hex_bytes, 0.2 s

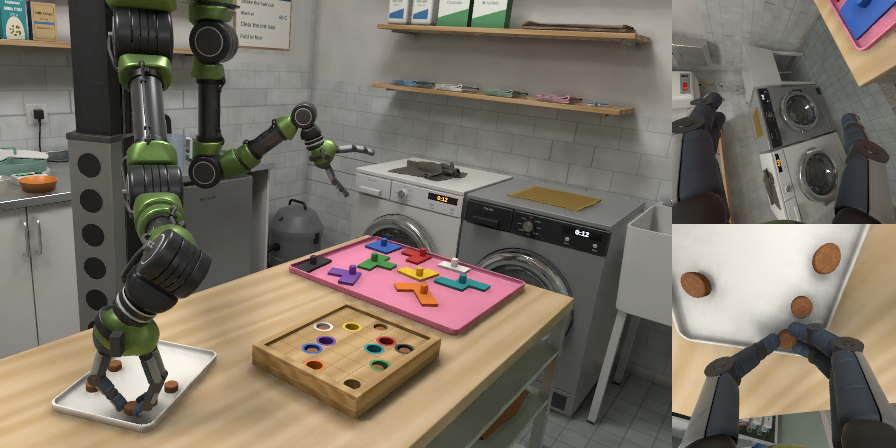R -270 520 735, 0 100 0, 100 0 1, 9, tips 0 -12 143, 12 13 145, -12 15 146. L 89 354 1719, 90 44 3, -44 90 -1, 126, tips 0 75 145, 12 -74 147, -12 -74 147. Base. Camera 548, 2 29 96, 100 -7 0

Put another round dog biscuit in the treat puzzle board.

8AE95F6E780180470AFFF8007AC827800840820800845817800800800800800800000800800800800800800800800800800800800
